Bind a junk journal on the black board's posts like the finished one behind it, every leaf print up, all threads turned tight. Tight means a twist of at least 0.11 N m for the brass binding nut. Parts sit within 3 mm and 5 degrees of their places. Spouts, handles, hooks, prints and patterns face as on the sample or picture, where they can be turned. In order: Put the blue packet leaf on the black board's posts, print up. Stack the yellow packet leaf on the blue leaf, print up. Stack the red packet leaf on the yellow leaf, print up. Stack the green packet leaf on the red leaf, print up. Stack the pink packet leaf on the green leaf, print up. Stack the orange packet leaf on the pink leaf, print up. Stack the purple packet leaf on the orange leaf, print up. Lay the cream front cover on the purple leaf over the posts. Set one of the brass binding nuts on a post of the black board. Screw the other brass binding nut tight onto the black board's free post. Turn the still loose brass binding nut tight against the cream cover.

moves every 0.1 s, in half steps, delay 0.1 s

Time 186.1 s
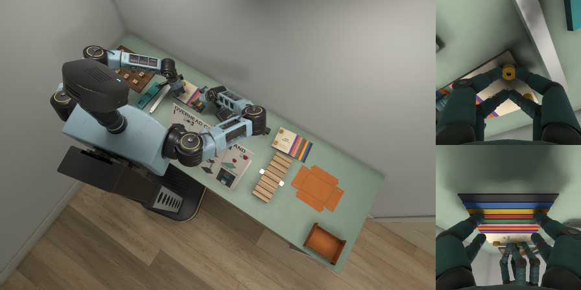C573 R468805413452582532446500416069t518458631i519543631m481544631r481456631e529717343 L440804425508600501477501597015t518516630i519485631m481495627r481506627e365721415

L496500478500652497500
L492500479498652499500
L487500481498652499500
L485498484500650500500
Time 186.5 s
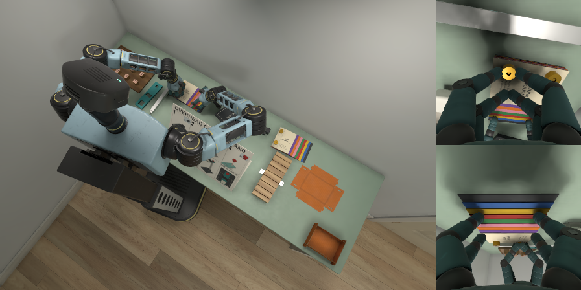C573 R468805413452582532446500416069t518458631i519543631m481544631r481456631e529717343 L439804421507600494558501581015t519516630i519485631m481495627r481506627e365719416

L481498489500650500500e507484504
L480500493500650500500e510486504
L479500497498652499500e507484504
L477500502498652499500
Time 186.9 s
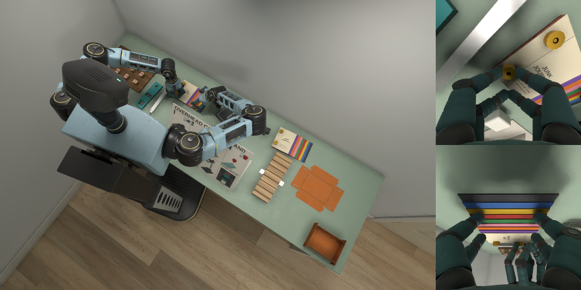C573 R468805413452582532446500416069t518458631i519543631m481544631r481456631e529717343 L436804419500600492600500509015t519516630i519485631m481495627r481506627e367717416

L479500506498650499500
L481500510500650500500
L484500515500650500500
L487500518500652500500
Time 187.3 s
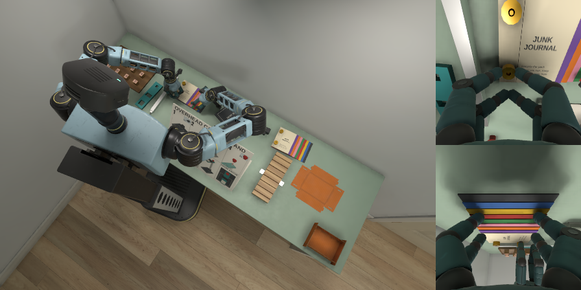C573 R468805413452582532446500416069t518458631i519543631m481544631r481456631e529717342 L432804421494600494572500431015t519516630i519485631m481495627r481506627e368715417

L491498519498652499500
L496500520498652499500
L500500521500650500500
L504500520500650500500
